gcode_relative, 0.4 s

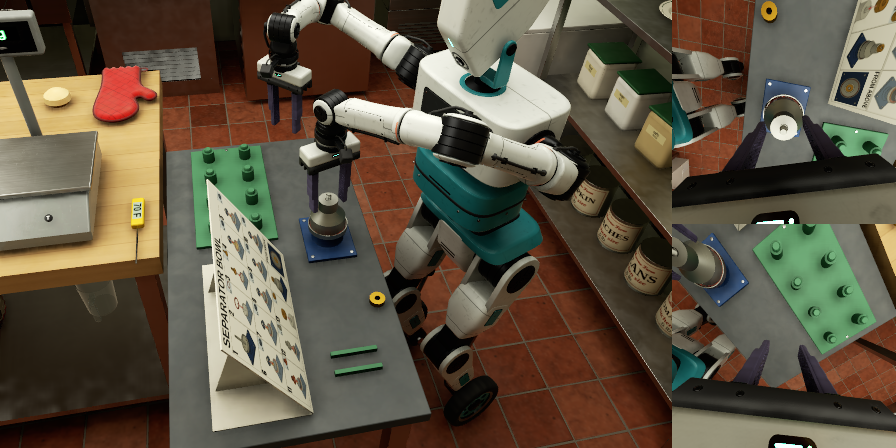R 381 -337 1062, 0 0 -100, 45 -90 0, 54. L 407 -83 1009, 0 0 -100, 100 -2 0, 68. Base. Camera 967 785 1953, -40 -59 -70, -85 53 4

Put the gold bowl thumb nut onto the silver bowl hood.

T2 G91 G1 X0.7 Y29.7 Z44.3 A-0.1 B0.0 C10.5 S55.9
